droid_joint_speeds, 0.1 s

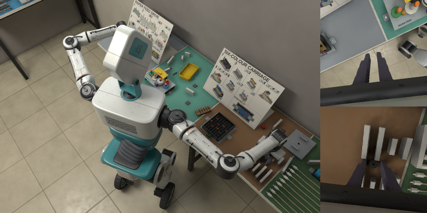R joints 84 120 -93 88 -86 82 -6, 154 -696 814, 1 0 -100, -45 -90 0, 39. L joints 116 49 -108 98 107 -90 2, 470 260 937, 0 0 -100, -69 -72 0, 19. Torso joints 275. Base. Camera -543 -473 2150, 50 27 -82, 40 -92 -6

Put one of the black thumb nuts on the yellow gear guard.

[0.00, -0.01, -0.01, -0.01, 0.00, 0.00, 0.00, 1.00, 0.00, 0.00, 0.00, 0.00, 0.00, 0.00, 0.00, 0.86, 0.000, 0.000, 0.000, 0.00]
